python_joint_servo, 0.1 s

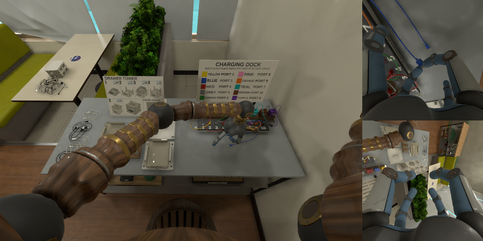R joints 44 96 -42 91 125 -98 21, 622 -136 810, 0 71 -71, 71 50 50, 56, tips 0 -38 179, 38 0 179, 0 38 179, -38 0 178. L joints -17 64 -87 62 65 -81 106, 564 -316 71, 0 0 -100, -91 -42 0, 9, tips 0 14 163, 116 0 177, -1 -15 163, -116 0 177. Torso joints 511. Base. Head 0 54. Camera 112 -5 886, 58 0 -81, 0 -100 0
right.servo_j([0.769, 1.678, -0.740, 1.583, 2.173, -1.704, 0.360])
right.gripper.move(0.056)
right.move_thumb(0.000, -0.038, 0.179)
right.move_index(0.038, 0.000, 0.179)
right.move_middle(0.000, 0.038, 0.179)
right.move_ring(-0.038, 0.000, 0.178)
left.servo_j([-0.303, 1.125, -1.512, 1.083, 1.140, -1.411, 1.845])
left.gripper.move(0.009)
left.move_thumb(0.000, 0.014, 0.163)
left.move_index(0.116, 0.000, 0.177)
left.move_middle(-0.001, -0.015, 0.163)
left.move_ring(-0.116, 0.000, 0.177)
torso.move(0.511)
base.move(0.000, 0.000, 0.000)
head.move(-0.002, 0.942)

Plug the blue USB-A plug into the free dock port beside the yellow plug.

right.servo_j([0.768, 1.679, -0.739, 1.582, 2.174, -1.705, 0.360])
right.move_middle(0.001, 0.039, 0.179)
right.move_ring(-0.038, 0.000, 0.179)
left.servo_j([-0.278, 1.180, -1.493, 1.161, 1.179, -1.486, 1.878])
left.gripper.move(0.000)
left.move_thumb(0.000, 0.005, 0.156)
left.move_middle(0.000, 0.000, 0.152)
head.move(-0.001, 0.943)
